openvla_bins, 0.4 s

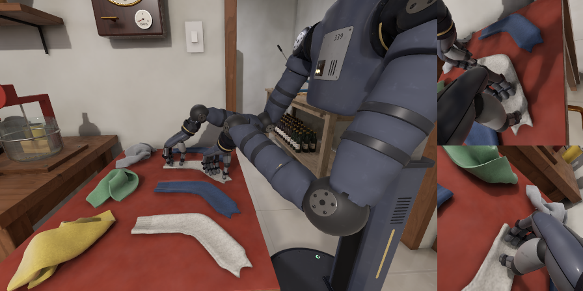R -173 70 812, 2 94 35, -100 3 -2, 23, tips 15 28 124, 21 67 125, 4 67 125, -12 68 122, -27 70 109. L 6 100 720, 3 94 35, 58 27 -77, 29, tips 15 -24 124, 21 -68 126, 4 -69 125, -12 -68 122, -28 -71 109. Base. Camera 1161, -3 -94 -35

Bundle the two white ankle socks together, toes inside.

128 126 127 128 128 128 75 128 126 128 129 128 128 128 127 128 128 128 128 128 127 128 128 127 128 128 128 128 82 128 127 128 128 128 128 128 128 128 128 128 128 128 128 128 128 128 128
